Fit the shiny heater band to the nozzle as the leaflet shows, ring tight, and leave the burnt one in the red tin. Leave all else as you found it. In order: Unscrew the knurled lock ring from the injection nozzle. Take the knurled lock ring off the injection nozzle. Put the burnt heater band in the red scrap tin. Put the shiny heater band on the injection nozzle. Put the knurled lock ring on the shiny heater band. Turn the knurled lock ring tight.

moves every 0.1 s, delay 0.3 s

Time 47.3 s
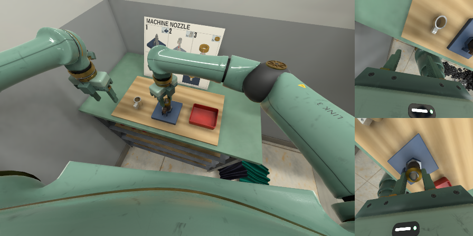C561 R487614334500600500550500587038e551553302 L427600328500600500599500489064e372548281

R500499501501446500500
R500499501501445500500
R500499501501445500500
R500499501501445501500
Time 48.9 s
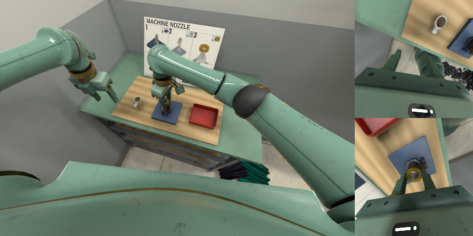C561 R487614334501600499459500409038e548565298 L427600328500600500599500489064e372548281

R500500499500555500500
R500500499500555500500
R500499499500555501500
R500499499500555501500
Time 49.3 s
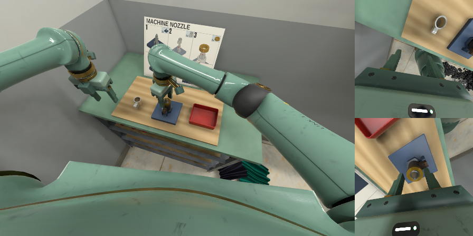C561 R487614335500600499436500423052e549564298 L427600328500600500599500489064e372548281

R500499499500555500500
R500499500499555500500
R500499500499554500500
R500500499500554500500
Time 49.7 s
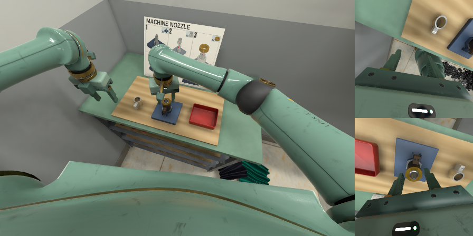C561 R487614335499600500400499506052e550560299 L427600328500600500599500489064e372548281

R500500499500555500500
R500499499500555500500
R500499500500555500500
R500499499499555500500
